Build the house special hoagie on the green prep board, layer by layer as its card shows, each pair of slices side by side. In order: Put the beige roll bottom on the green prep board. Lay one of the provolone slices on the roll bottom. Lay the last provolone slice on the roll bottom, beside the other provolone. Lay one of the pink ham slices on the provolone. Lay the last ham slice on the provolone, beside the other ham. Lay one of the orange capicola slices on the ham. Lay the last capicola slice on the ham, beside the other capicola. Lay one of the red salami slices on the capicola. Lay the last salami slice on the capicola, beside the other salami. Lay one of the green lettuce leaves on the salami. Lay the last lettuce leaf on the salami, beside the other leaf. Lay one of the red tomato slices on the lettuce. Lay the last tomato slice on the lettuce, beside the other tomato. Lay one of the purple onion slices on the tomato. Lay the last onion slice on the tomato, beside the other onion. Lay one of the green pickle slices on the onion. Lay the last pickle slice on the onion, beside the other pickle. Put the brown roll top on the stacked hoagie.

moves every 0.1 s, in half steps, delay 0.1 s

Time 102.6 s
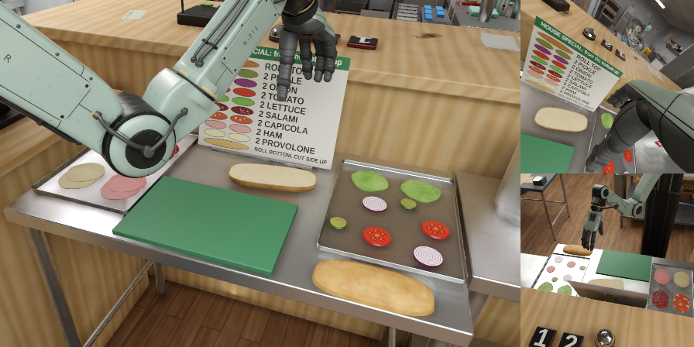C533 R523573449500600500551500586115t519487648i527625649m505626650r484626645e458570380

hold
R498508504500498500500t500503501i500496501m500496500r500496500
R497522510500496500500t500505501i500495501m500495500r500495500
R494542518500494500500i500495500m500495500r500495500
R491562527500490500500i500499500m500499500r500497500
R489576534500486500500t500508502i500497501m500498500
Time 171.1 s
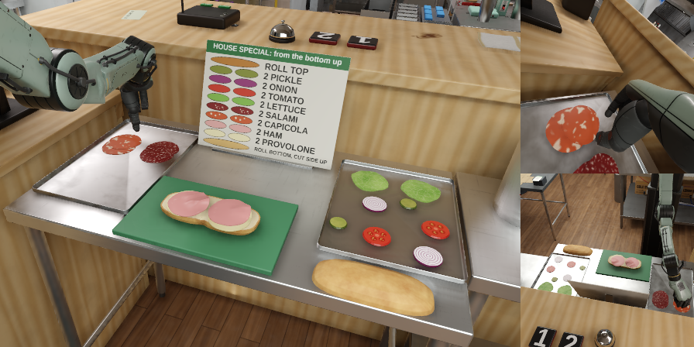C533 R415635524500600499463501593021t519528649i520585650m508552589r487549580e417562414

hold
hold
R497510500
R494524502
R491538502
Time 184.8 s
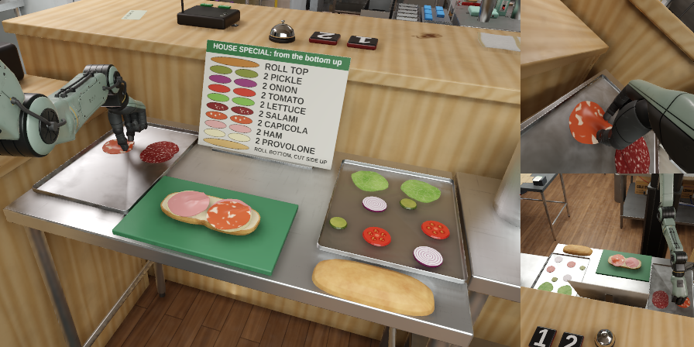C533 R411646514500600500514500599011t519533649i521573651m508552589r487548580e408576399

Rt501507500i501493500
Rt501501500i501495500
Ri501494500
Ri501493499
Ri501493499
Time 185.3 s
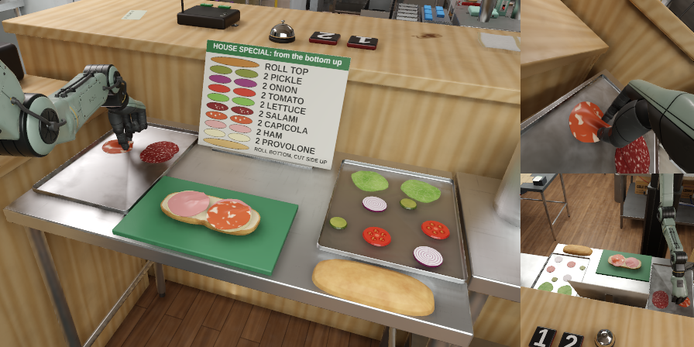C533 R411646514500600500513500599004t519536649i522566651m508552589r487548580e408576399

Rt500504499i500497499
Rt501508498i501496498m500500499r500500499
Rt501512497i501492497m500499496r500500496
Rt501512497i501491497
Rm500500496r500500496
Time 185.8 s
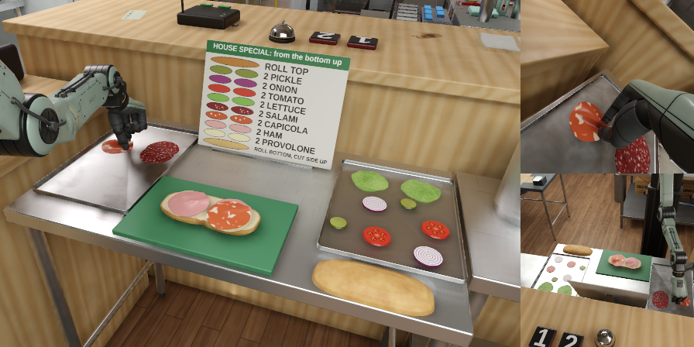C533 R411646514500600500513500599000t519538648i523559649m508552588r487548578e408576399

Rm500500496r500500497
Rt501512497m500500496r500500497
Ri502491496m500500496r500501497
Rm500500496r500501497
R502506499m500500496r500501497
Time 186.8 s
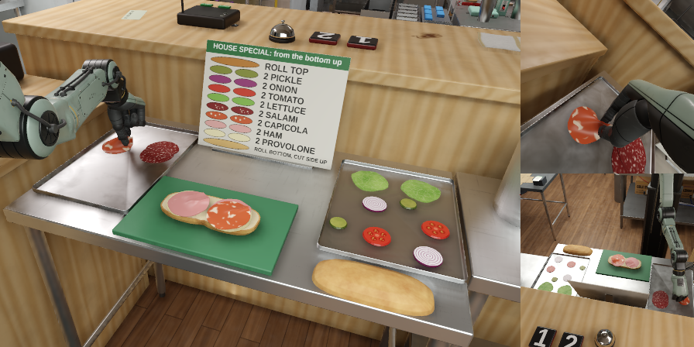C533 R411641514500600500514500599000t519540648i524559649m508553576r487550568e408577397

R514438479
R516454478
R514470482
R507486489
hold
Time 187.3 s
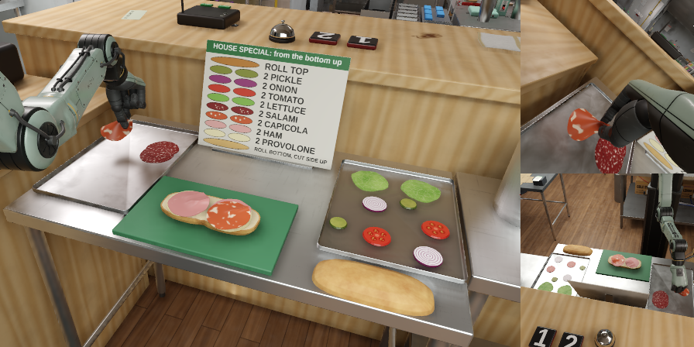C533 R415626509500600500514500599000t519540648i524559649m508554576r487552567e409580393

hold
hold
R512498486
R524496469
R541496448
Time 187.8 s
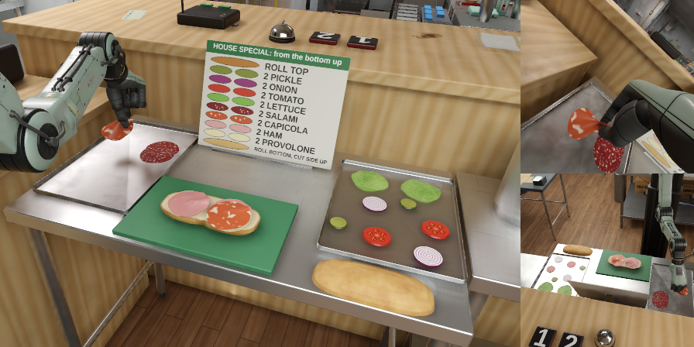C533 R416626507500600500513500599000t519540648i524559649m508554576r487552567e410581390

R554494430
R562492421
R564492417
R564494417
R564494417
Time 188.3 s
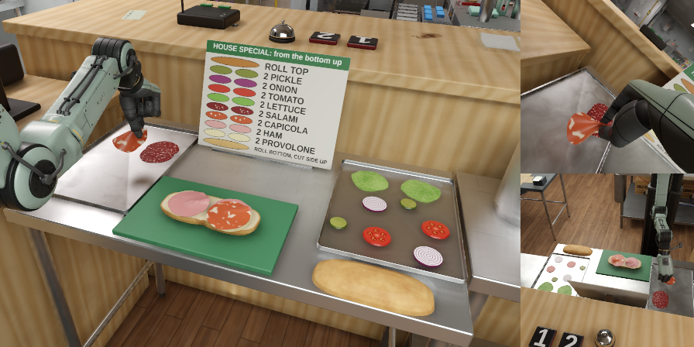C533 R430624489500600501513499599000t519540648i524559649m508554576r487552567e413587376

R566492415
R566492415
R564494417
R563496415
R561498412
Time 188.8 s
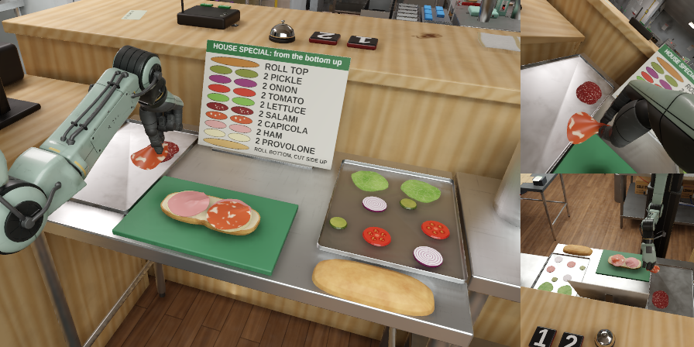C533 R448622466500600501514499599000t519540648i524559649m508554576r487552567e414591361

R561498412
R561500412
R557506417
R549522436
R540536461
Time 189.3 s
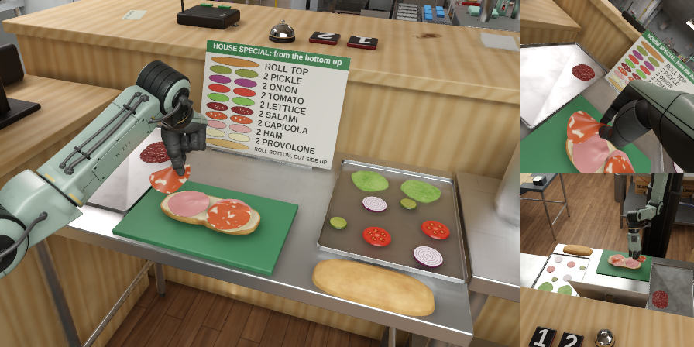C533 R465622440500600501513499599000t518540648i524559649m508554576r487552567e412593349

R528542481
R516536495
R509520498
hold
R499500498
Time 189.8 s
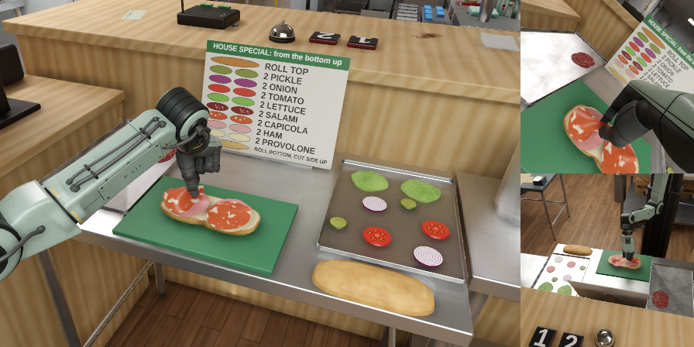C533 R471630436500600500513500599000t518540648i524559649m508554576r487552567e412593348

hold
hold
hold
Rt502509498i500493498m500500501r500499501
Rt502501500i499505501m500499506r500498505
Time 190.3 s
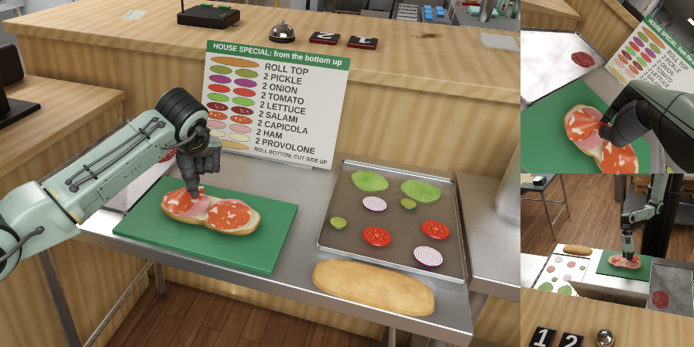C533 R471630436500600500513500599000t518540648i524559649m508554576r487552567e411593348

Rt501493500i497519501m499501509r500499506
Rt502490500i498518500m499499511r500497509
Ri497519499m500499508r500498508
Rt500495501i499510500
Ri499505500
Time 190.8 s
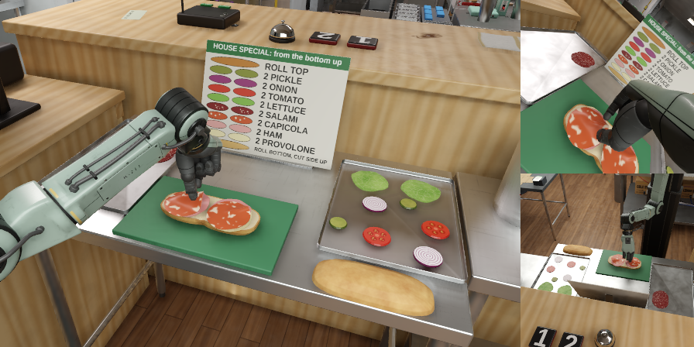C533 R471630436500600500513500599017t520530648i520580650m508553589r487548579e411593348

hold
hold
hold
R497490512i500501500
R489482529500498500500t500498500i500502500
R481484553500490500500
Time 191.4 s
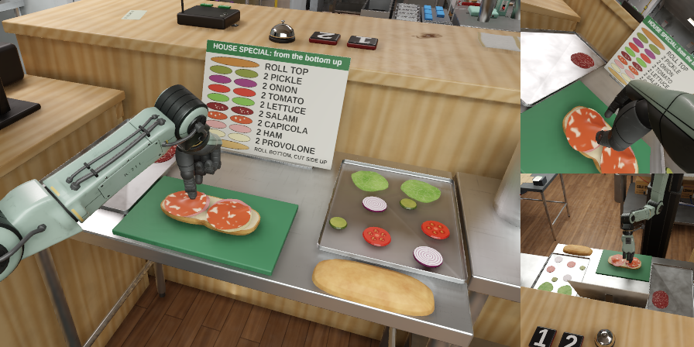C533 R470628439500600500513500599020t519529649i520583650m508553589r487548580e413593349

R475490575500484500500
R471494589500480500500
R467498594500478500500
R465500596503478500500
R467502594503478500500
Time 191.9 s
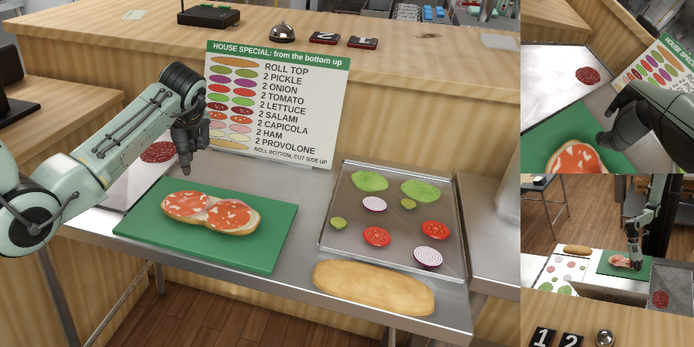C533 R462627463500600499494501600022t519527649i520584650m508553589r487548580e421590364

R466504593503478500500
R465506596503478500500
R467510594501478502500
R467512594501478502500
R467516591503478500500
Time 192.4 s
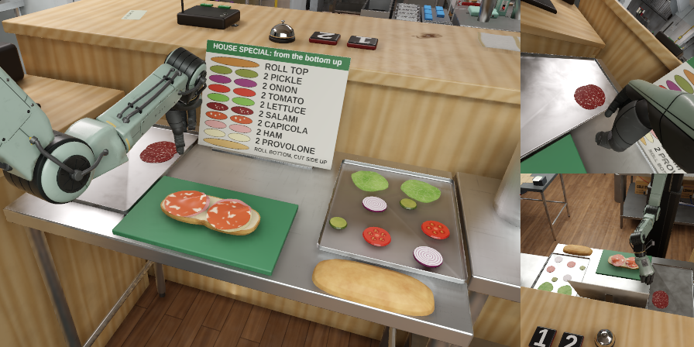C533 R452629489500600499473501596022t519527649i520584650m508553589r487548580e427581385

R469516587503480500500
R473516579503482500500
R475514573503484498500
R478512560503486500500
R486510547503490500500
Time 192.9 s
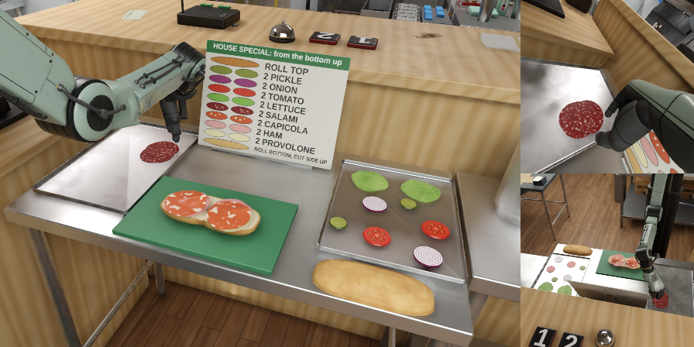C533 R445633508500600499458501591022t519527649i520584650m508553589r487548580e430570402

R491506530503494500500
R495502514
R501500502502498499500
R502500499
hold
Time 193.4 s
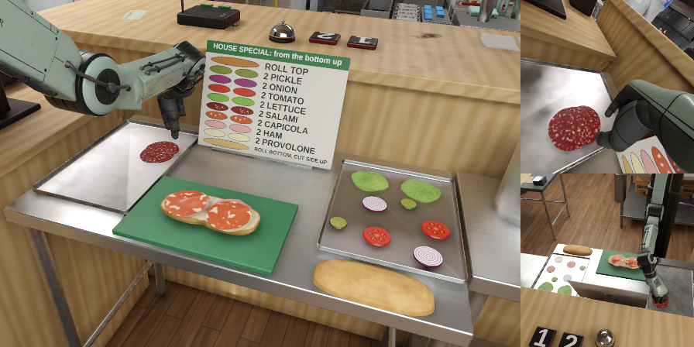C533 R443635514500600500454500589022t519527649i520584650m508553589r487548580e431562410

R500506500
R498516501
R496530501
R493544501
R494546502
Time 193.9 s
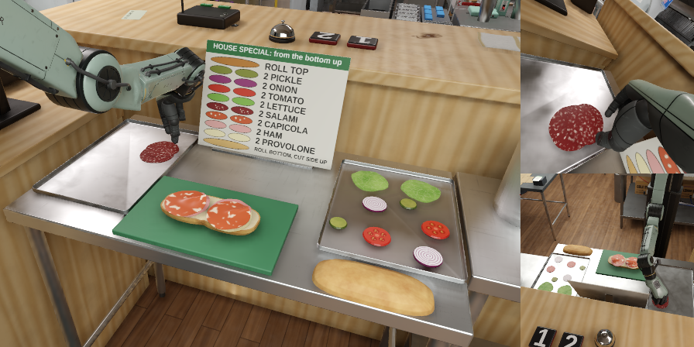C533 R443640514500600500454500589022t519527649i520584650m508553589r487548580e432561411

R497538502
R500524500
hold
Rt500501500
hold
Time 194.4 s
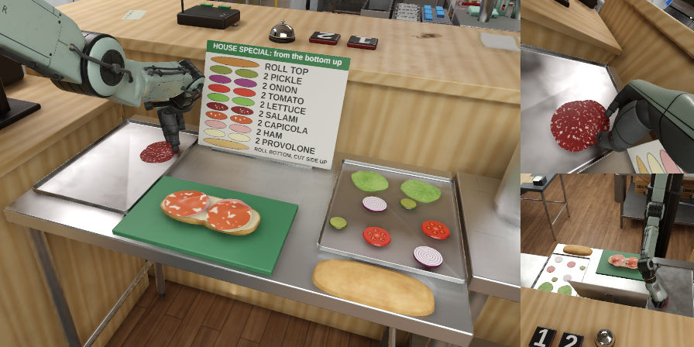C533 R442646514500600500454500589022t519528649i520585650m508553589r487548580e433556416

hold
Rt501504500i500497500
Rt500506500i500496500
Ri500495500
Rt500506500i500495500
Rt501506500i501494500
Rt501506500i501494500
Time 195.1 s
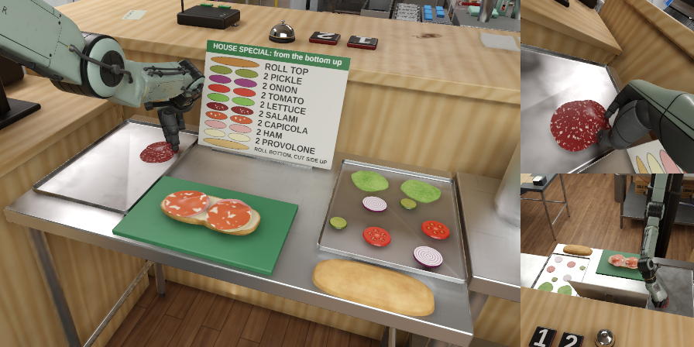C533 R442646515500600500454500589014t519532649i520580650m508552589r487548580e433556415

Rt501507500i501494500
Rt500507499i500494500
R498510497t500508499i500493500
Rt500507499i501493499
Rt500505500i501492500
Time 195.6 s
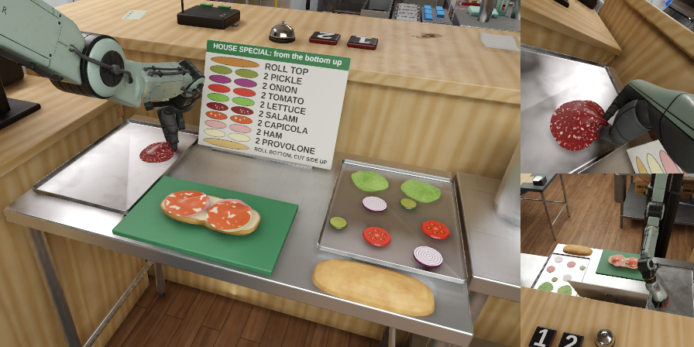C533 R442646515500600501454500589001t519542649i521573651m508553589r487548580e433556415

Rt500504500i501492499
Rt500504500i500498499
Rt500505500
Rt500505500
Rt500506500
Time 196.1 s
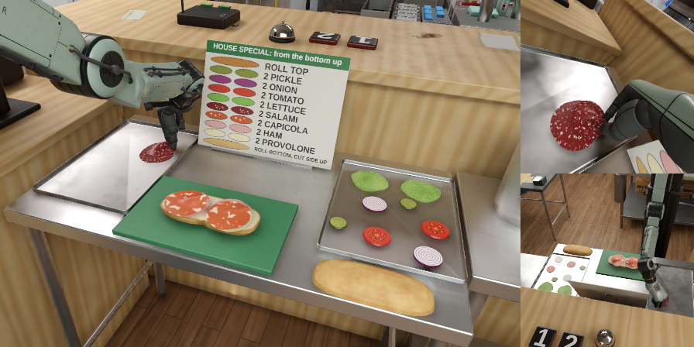C533 R442646515500600501454500589000t519546649i521570650m508553589r487548580e433556415

Rt500507500
Rt501505498i501495499
Rt501509496i501490497m500500498r500500498
Rt502514495i503485496m500500496r500500496
Rt502515495
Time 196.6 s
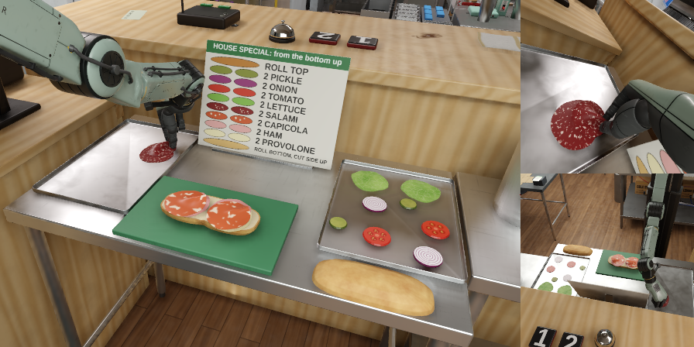C533 R442646515500600500454500589000t519549649i521569650m508553588r487548579e433556415

Ri502487496m500500496r500500496
Rm500500496r500500497
Rm500500496r500500497
Rm500500496r500501497
R499502496m500500496r500501497
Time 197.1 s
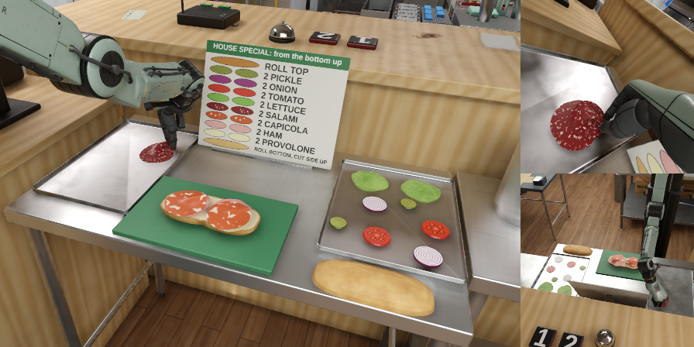C533 R442646515500600500454500589000t519549649i522569651m508553581r487549572e433556415

R499490496m500500496r500501497
R500470497r500501497
R500444497m500501498
R503432490r500501498
R510434480m500501499r500502499
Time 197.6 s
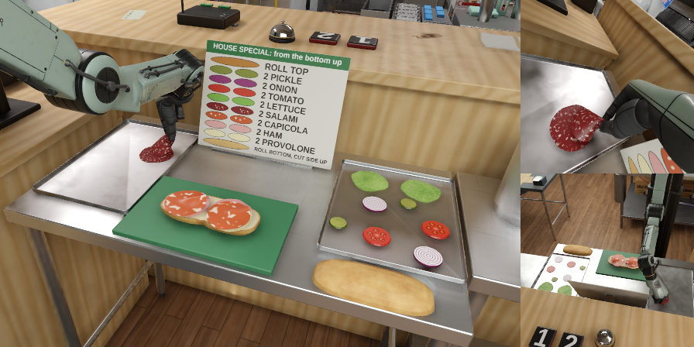C533 R442637514500600500454500589000t519549649i522568651m508554577r487550568e431562411

R514446476
R514462479
R509478485
R504490492
hold
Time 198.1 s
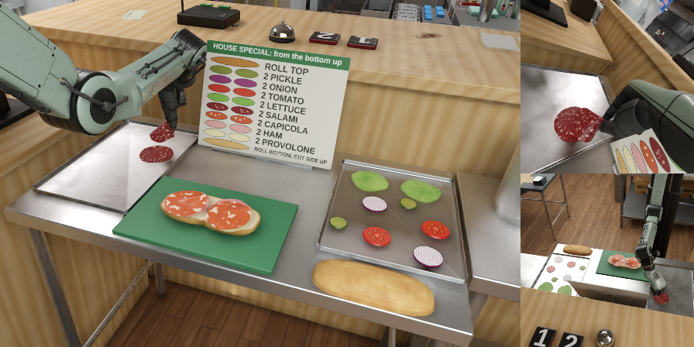C533 R445626509500600500454500589000t519549649i522568651m508554576r487552568e431568404

hold
hold
R509498485500504500500
R521496466500506500500
R536496442500508500500
